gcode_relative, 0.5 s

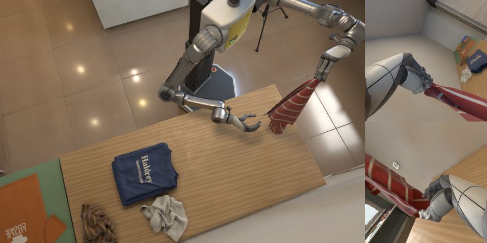R 523 -257 944, 41 90 -15, 91 -41 0, 35, tips 14 25 134, 25 77 135, 6 77 135, -11 77 131. L 615 -151 1441, 24 -66 -71, 35 74 -58, 0, tips 18 -45 133, 27 -51 135, 5 -54 136, -11 -52 132. Base. Camera 555 -959 2459, -22 25 -94, 74 67 0

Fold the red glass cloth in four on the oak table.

T1 G91 G1 X4.5 Y10.2 Z0.5 A0.7 B-0.2 C0.0 S35.5
